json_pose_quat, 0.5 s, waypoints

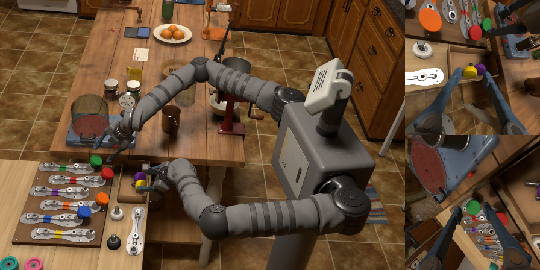R 681 -404 59, 43 -29 -85, -64 56 -52, 54. L 538 -256 33, 41 -59 -70, -45 -80 40, 53. Camera 712 994 1346, -22 -73 -65, -97 21 9
{"right": {"position": [0.681, -0.404, 0.059], "rotation": [0.141, -0.406, 0.873, -0.231], "gripper": 0.054}, "left": {"position": [0.538, -0.256, 0.033], "rotation": [0.272, 0.907, -0.165, 0.275], "gripper": 0.053}}

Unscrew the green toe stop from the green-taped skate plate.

{"left": {"position": [0.498, -0.057, 0.102], "rotation": [0.272, 0.908, -0.166, 0.273]}}
